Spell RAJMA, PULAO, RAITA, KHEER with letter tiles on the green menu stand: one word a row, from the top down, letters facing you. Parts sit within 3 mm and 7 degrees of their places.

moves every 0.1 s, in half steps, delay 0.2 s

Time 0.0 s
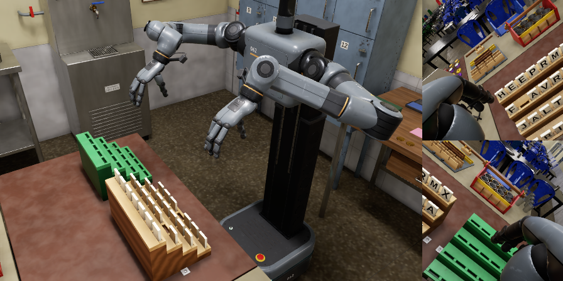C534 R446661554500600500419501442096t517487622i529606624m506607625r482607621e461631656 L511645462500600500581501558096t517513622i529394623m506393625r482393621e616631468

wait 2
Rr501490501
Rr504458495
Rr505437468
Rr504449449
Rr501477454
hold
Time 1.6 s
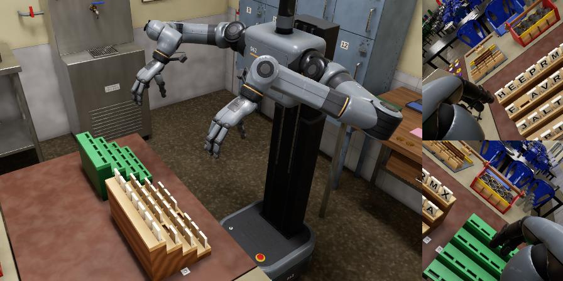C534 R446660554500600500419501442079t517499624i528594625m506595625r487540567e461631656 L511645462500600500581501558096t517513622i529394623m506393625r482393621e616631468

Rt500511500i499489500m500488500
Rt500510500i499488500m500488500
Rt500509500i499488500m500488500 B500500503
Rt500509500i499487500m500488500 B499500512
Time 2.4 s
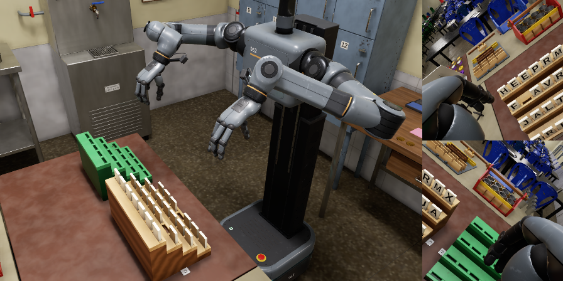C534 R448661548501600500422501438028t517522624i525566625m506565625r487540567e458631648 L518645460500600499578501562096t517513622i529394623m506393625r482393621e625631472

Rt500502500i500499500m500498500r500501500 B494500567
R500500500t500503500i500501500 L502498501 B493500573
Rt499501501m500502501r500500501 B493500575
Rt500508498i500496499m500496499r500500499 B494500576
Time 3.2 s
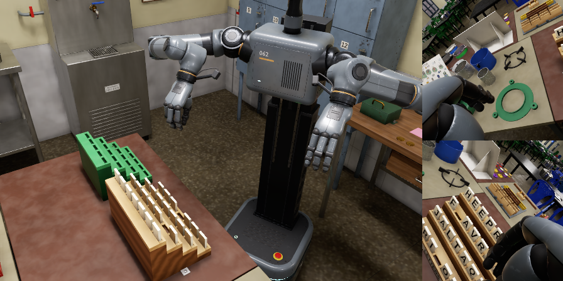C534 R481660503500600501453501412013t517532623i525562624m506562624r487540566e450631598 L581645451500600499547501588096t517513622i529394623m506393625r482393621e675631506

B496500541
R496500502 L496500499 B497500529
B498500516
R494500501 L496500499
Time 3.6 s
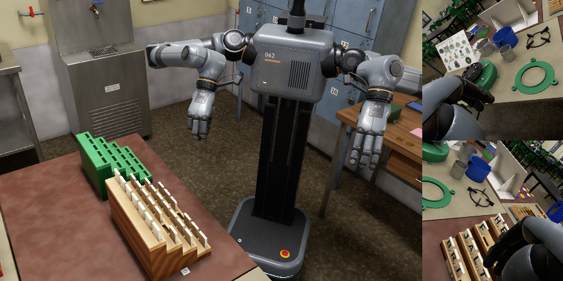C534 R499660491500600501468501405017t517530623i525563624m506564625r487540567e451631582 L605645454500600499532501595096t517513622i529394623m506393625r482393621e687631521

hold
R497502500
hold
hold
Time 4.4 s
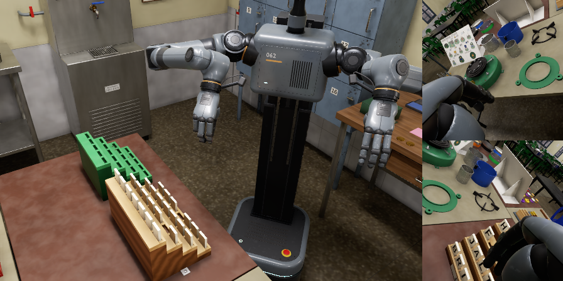C534 R499660490500600501469501405017t517530623i525563624m506564625r487540567e452631582 L606645455500600499531501595096t517513622i529394623m506393625r482393621e687631522

R529506501497500480500
R543508502499502472500e499508504
R555506503499504462500e501512506
R566504504500504453500e500514507
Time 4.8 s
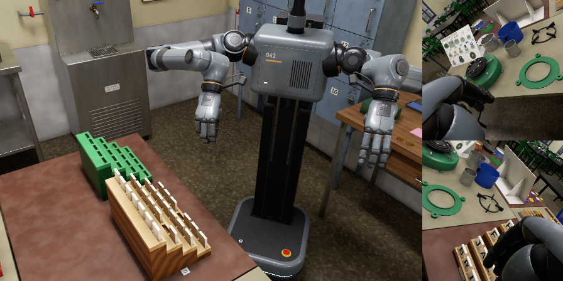C534 R506662491514599499468504405017t517530623i525563624m506564625r487540567e452633582 L606645455500600499531501595096t517513622i529394623m506393625r482393621e687631522

R575498506501506441500e501518508
R580488507503512432500e502524511
R581474508507516423500e502532517
R578460506512520414500e503534520
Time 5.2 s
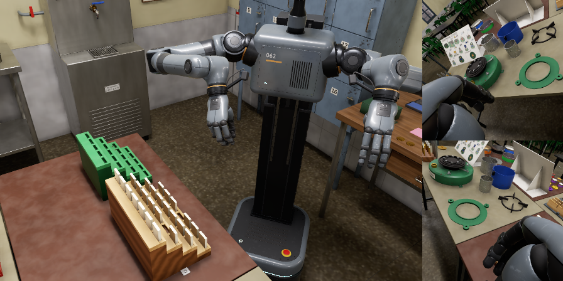C534 R523660491554584498467518407017t517530623i525563624m506564625r487540567e452637584 L606645455500600499531501595096t517513622i529394623m506393625r482393621e687631522

R570444502516524405500e503534522
R552430497522530397500e505536524
R528418486529534390500e505536526
R499414474536538385500e507538528
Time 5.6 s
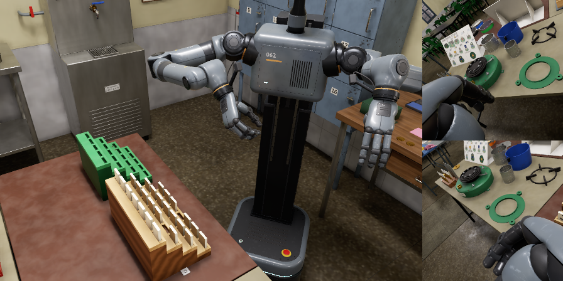C534 R539649492591540492473546415017t517530623i525563624m506564625r487540567e453644588 L606645455500600499531501595096t517513622i529394623m506393625r482393621e687631522

R463418463542544377500e510538530
R435430457549544374500e511540533
R429448458551532384500e510530520
R431466456554524390500e508522509
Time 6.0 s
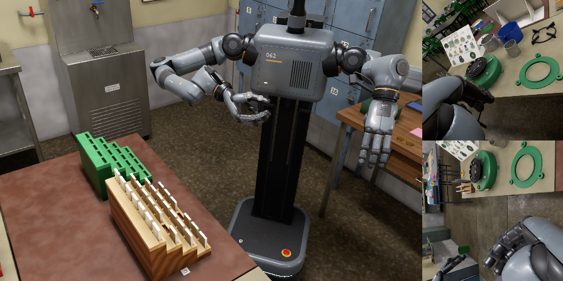C534 R535628484584462462507578438017t517530623i525563624m506564625r487540567e454652594 L606645455500600499531501595096t517513622i529394623m506393625r482393621e687631522

R426490452557522393500e507520508
R420516450560522392500e505516506
R417546451563524395500
R421574456567524396500
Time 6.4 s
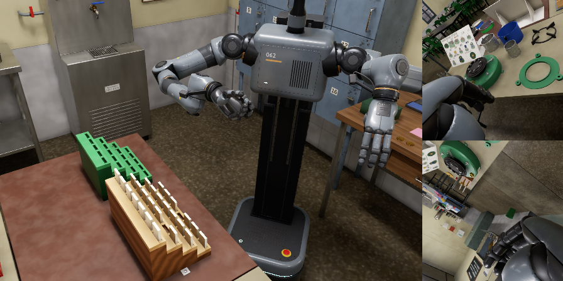C534 R514623471519439423569564466017t517530623i525563624m506564625r487540567e456655596 L606645455500600499531501595096t517513622i529394623m506393625r482393621e687631522

R431598466570526395500
R428582484564532403500
R408520509548542411500
R399466532532552417500e494486528
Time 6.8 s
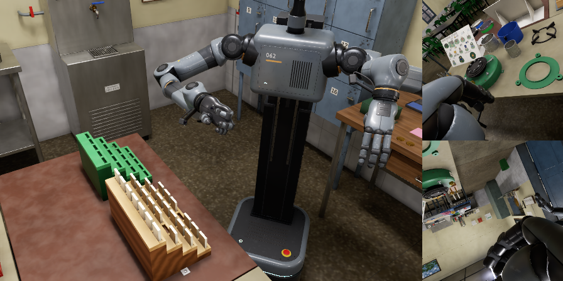C534 R498641464474483405594519471017t517530623i525563624m506564625r487540567e457658597 L606645455500600499531501595096t517513622i529394623m506393625r482393621e687631522

R404448549524556418500e494484528
R416448560515556419500e494480525
R431452566509554424500e494482525
R444456568504552428500e495482524
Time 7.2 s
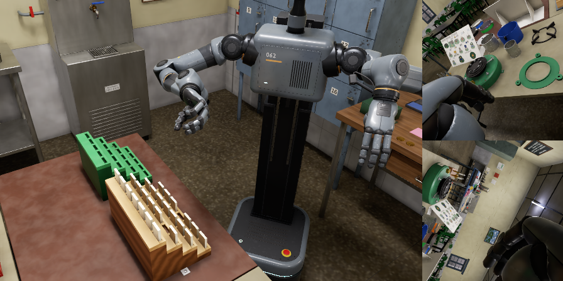C534 R473636474443536426567468433017t517530623i525563624m506564625r487540567e455654604 L606645455500600499531501595096t517513622i529394623m506393625r482393621e687631522

R455458571500552433500e495480521
R464462573496550438500e495478521
R472464571493548442500e495478521
R472486569497544450500e500488520
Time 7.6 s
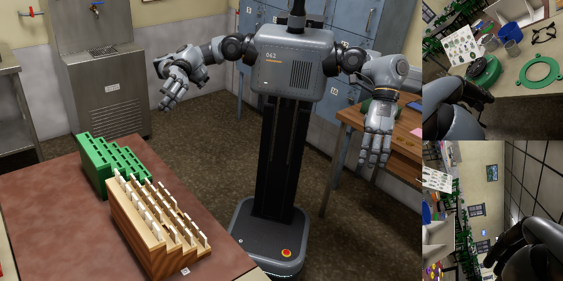C534 R463629490446567448514446417017t517530623i525563624m506564625r487540567e454650609 L606645455500600499531501595096t517513622i529394623m506393625r482393621e687631522

R451550563516538455500e511520523
R436610562535528453500e524550528
R440630568542520454500e531558533
R455624571539516457500e533552532
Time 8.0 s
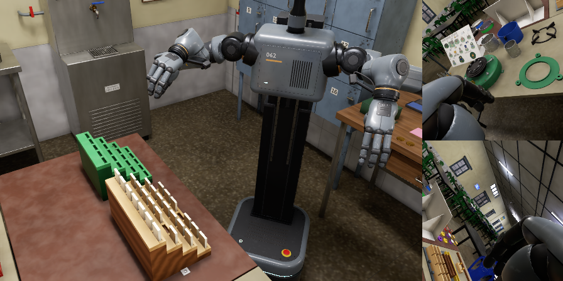C534 R454639505463588469471458414017t517530623i525563624m506564625r487540567e457654615 L606645455500600499531501595096t517513622i529394623m506393625r482393621e687631522

R472606571535512463500e532544531
R486588566530508470500e530536530
R493572557525504473500e527528525
R495556546519504477500e522520521
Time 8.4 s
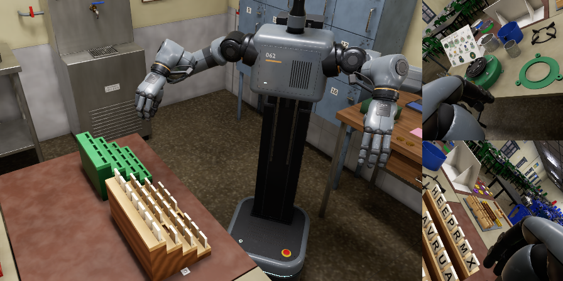C534 R449661520487599494456488411017t517530623i525563624m506564625r487540567e465665622 L606645455500600499531501595096t517513622i529394623m506393625r482393621e687631522

R498542536515502484500e516514515
R499526524508502489500
R500514513505502494500
hold
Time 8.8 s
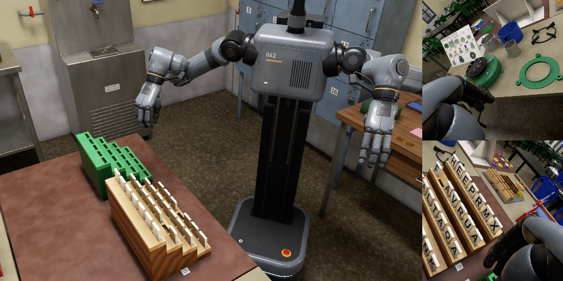C534 R449673530502600506454507412017t517530623i525563624m506564625r487540567e469669626 L606645455500600499531501595096t517513622i529394623m506393625r482393621e687631522

hold
R500498500
hold
hold
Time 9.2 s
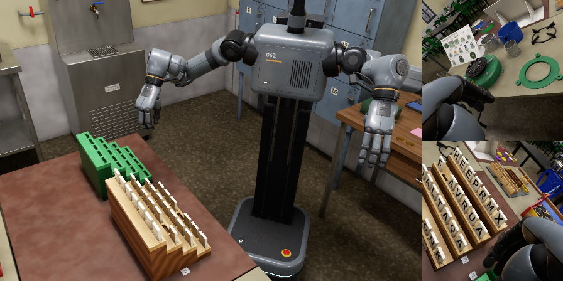C534 R449674531504600507453509412017t517530623i525563624m506564625r487540567e469669626 L606645455500600499531501595096t517513622i529394623m506393625r482393621e687631522

R500500500
R500500497
R496502485499502502500
R495504469498506503500
R493508445494512505500
R490510423490518507500
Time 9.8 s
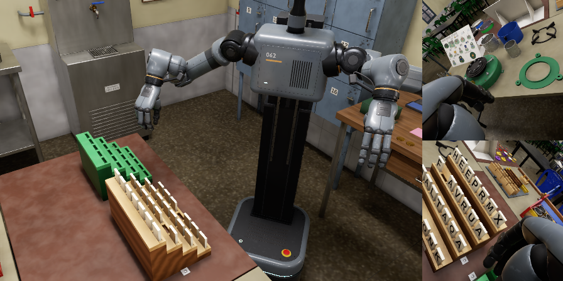C534 R448674529504600507452508413017t517530623i525563624m506564625r487540567e468668624 L606645455500600499531501595096t517513622i529394623m506393625r482393621e687631522

R490512410488520509500
R487512406489520512500
R487512403487520510500
R489514404487522510500
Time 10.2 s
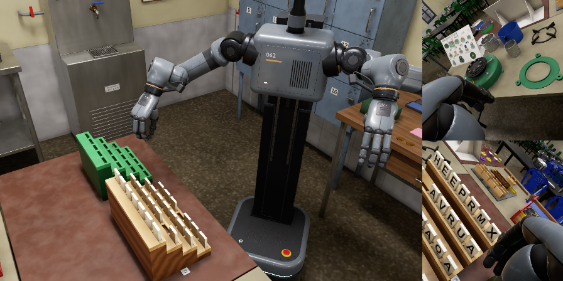C534 R445677509497600500439498421017t517530623i525563624m506564625r487540567e463667611 L606645455500600499531501595096t517513622i529394623m506393625r482393621e687631522

R489514404486522512500
R489514404486520512500
R489514404487520510500
R489512407487520510500
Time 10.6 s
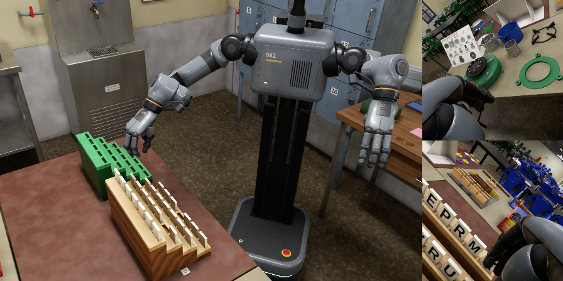C534 R442680488488599492428486432017t517530623i525563624m506564625r487540567e463668593 L606645455500600499531501595096t517513622i529394623m506393625r482393621e687631522

R490512416488518509500
R492512434490514507500
R495510459494508505500
R500508480495504504500
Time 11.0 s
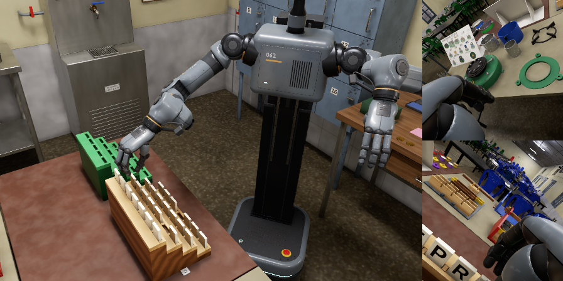C534 R439682471481597488421477442017t517530623i525563624m506564625r487540567e467668577 L606645454500600499531501595096t517513622i529394623m506393625r482393621e687631522

R499506494
R500504500
R500502500
hold
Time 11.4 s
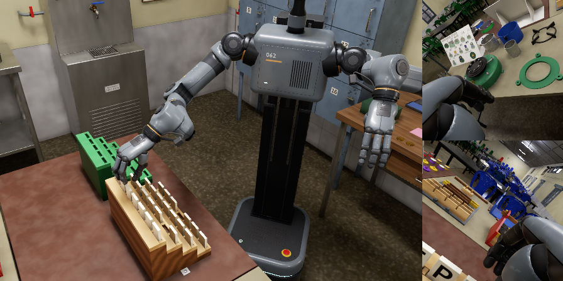C534 R439684467478597486420474446017t517530623i525563624m506564625r487540567e468668575 L606645455500600499531501595096t517513622i529394623m506393625r482393621e687631522

hold
hold
R500512497501502498500
R498526493
R499528494
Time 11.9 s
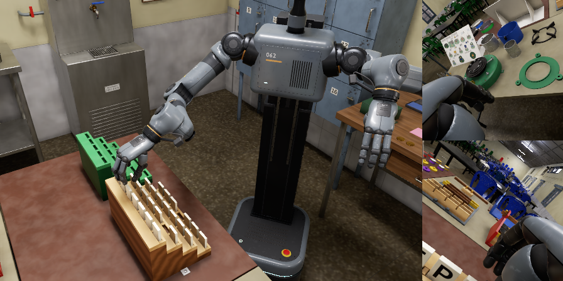C534 R439684467478597486420474446017t517530623i525563624m506564625r487540567e469669574 L606645455500600499531501595096t517513622i529394623m506393625r482393621e687631522

R498526499t500502500i500498500m500497500
R500526500t500504500i500496500m500495500
R502526501i500495500m500495500e499502504
R500518500t500504500i500495500m500495500
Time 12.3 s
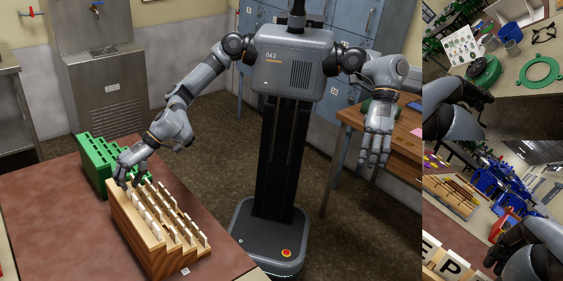C534 R438691466479597486420475446013t517532623i525562625m506561625r487540567e470670575 L606645455500600499531501595096t517513622i529394623m506393625r482393621e687631522

Rt500504500i500495500m500495500
R500500500i500495500m500494500
R502498501t499500500i500499500m500499500
R499492502t501514495i500494497m500494496r500501498
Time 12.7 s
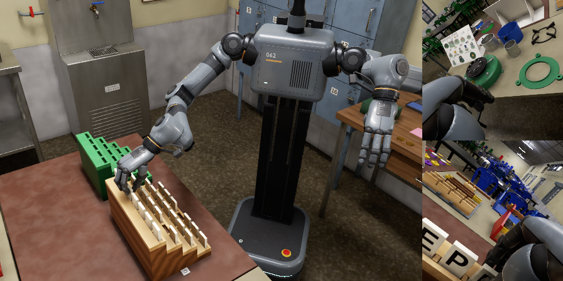C534 R438693466479597486420475446006t517534624i524557625m506557625r487540567e470670575 L606645455500600499531501595096t517513622i529394623m506393625r482393621e687631522

R499482502t503528488i499488494m500488492r500500497
R500458500t505537481i499482492m500483490r500500497
R499438502t505535482r500500497
R496428509i499482492r500500497
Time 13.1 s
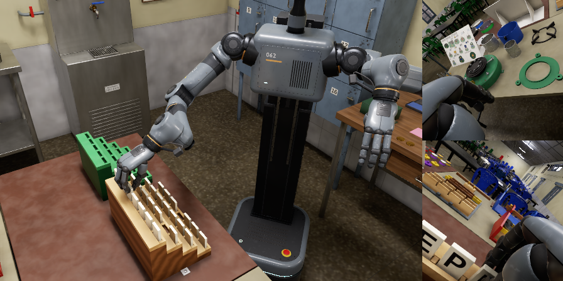C534 R438691466479597486420475446002t517536623i524555624m506555624r487540565e469669574 L606645455500600499531501595096t517513622i529394623m506393625r482393621e687631522

R487432520t506534482r500500497
R471452543503500500500r500500497
R458478563502500497500
R448498581r500501497e474498575
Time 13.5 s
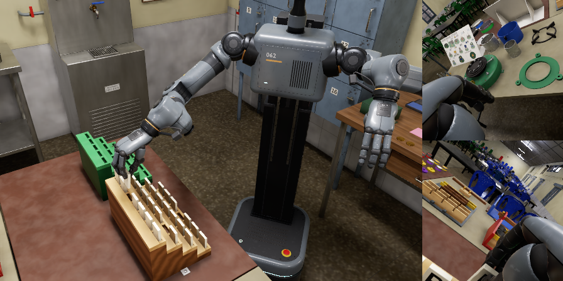C534 R436676469479597486420475446002t517537623i524556624m506555624r487540561e466666576 L606645455500600499531501595096t517513622i529394623m506393625r482393621e687631522

R442512589502500497500
R439518592
R441518590502500497500i498481491r500501499
R441518590502500497500
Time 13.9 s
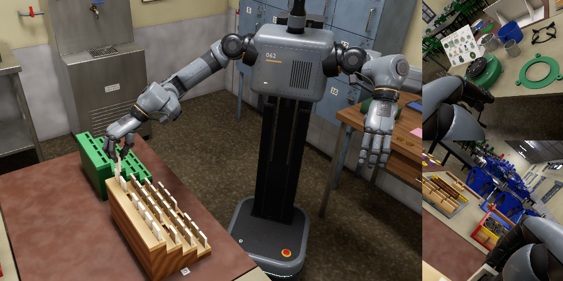C534 R425676487481597488419477446002t517537623i524556624m506555624r487541558e462666594 L606645455500600499531501595096t517513622i529394623m506393625r482393621e687631522

R443518587502500497500
R448516576
R459514562
R474516538503500500500
